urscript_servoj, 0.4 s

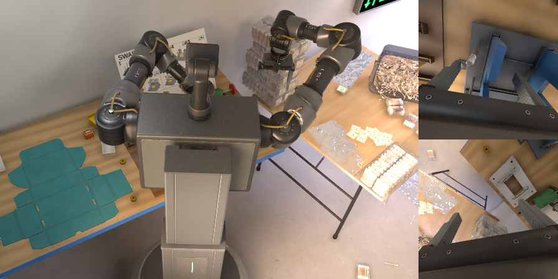R joints 117 39 -117 107 -75 18 155, 512 -304 252, 0 0 -100, 0 100 0, 110. L joints 91 -9 -117 117 -65 -11 64, 322 -1 58, 0 0 -100, 50 -87 0, 100. Torso joints 744. Base. Camera -898 25 1557, 64 -4 -77, 0 -100 5
servoj([2.0498, 0.6817, -2.0405, 1.8608, -1.3175, 0.3073, 2.7027]) # right
rq_move(0) # right
servoj([1.5948, -0.1562, -2.0345, 2.0461, -1.1396, -0.1849, 1.1093]) # left
rq_move(23) # left
set_torso([0.744])
set_base([0.000, 0.000, 0.0000])

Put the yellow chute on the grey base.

servoj([1.7013, -0.1326, -1.9387, 2.1247, -1.1749, -0.0856, 1.1691]) # left
set_base([0.000, 0.000, 0.0004])
